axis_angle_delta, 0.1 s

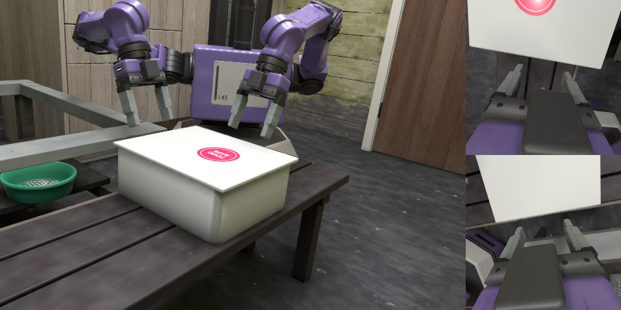R 601 -256 432, 26 29 -92, 71 -70 -1, 80. L 617 -41 429, 26 -28 -92, -71 -70 1, 80. Camera 1410 -181 640, -94 13 -33, 10 99 9

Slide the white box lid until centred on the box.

right position: -0.3 -0.2 4.5
left position: -0.2 0.2 4.5; rotation: 0.09 -0.92 -0.37 0.1
